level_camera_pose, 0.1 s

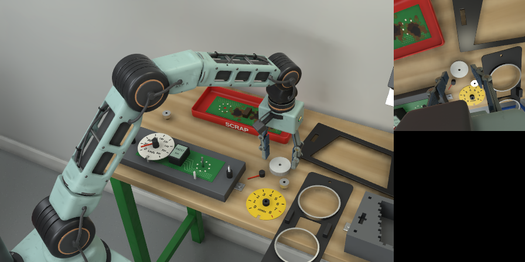R 111 1145 1040, -1 100 -1, 87 0 -49, 69. Base. Camera 1163, -6 70 71, 100 9 0
R528786510499600499587500451069 B500500500

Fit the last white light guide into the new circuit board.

R528787510500600499587500451069
